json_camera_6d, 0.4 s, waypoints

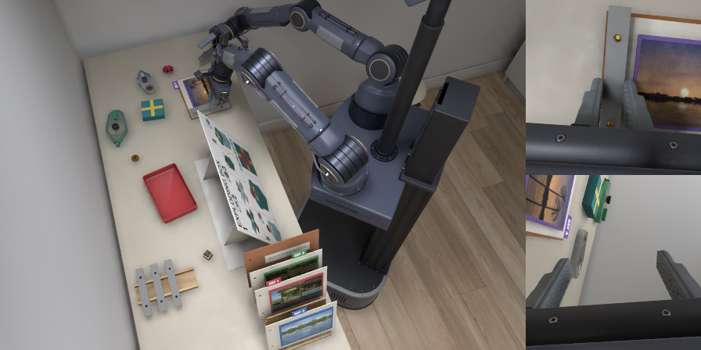R -230 -464 1804, -72 65 -26, 12 -25 -96, 88. L -186 -263 1747, -31 60 74, -37 -79 49, 21. Base. Camera 1394, 0 -52 -85
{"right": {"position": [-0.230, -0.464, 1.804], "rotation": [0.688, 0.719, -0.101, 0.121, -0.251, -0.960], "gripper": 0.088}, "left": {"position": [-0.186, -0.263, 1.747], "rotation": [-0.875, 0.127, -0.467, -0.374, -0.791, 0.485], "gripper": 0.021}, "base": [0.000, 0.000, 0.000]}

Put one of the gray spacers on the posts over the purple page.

{"right": {"position": [-0.230, -0.464, 1.804], "rotation": [0.687, 0.720, -0.100, 0.122, -0.250, -0.961], "gripper": 0.088}, "left": {"position": [-0.186, -0.261, 1.751], "rotation": [-0.875, 0.127, -0.467, -0.373, -0.791, 0.485], "gripper": 0.000}, "base": [0.000, 0.000, 0.000]}
